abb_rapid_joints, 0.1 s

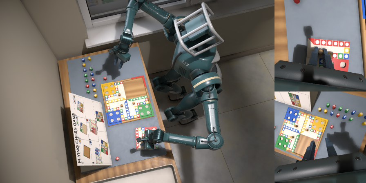R joints 123 40 -105 107 -80 70 40, 492 -113 213, 38 18 -91, 44 -90 0, 32. L joints 77 77 -83 106 -98 61 8, 490 365 33, 39 -16 -91, -38 -93 0, 15. Torso joints 248. Base. Camera 592 671 1576, -11 -38 -92, -95 31 -2
T_ROB_R: MoveAbsJ [122.9,39.7,-104.9,106.8,-80.2,70.2,40.4], vmax, fine, tool0;
T_ROB_R: g_MoveTo 31.8;
T_ROB_L: MoveAbsJ [77.0,76.8,-82.5,106.0,-97.5,61.2,7.9], vmax, fine, tool0;
T_ROB_L: g_MoveTo 15.3;
Set_torso [248.0];
Set_base [0.0,0.0,0.0];

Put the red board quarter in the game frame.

T_ROB_L: MoveAbsJ [77.3,76.9,-82.3,106.0,-97.3,61.6,7.9], vmax, fine, tool0;
T_ROB_L: g_MoveTo 0.0;
Set_base [0.0,0.1,0.0];
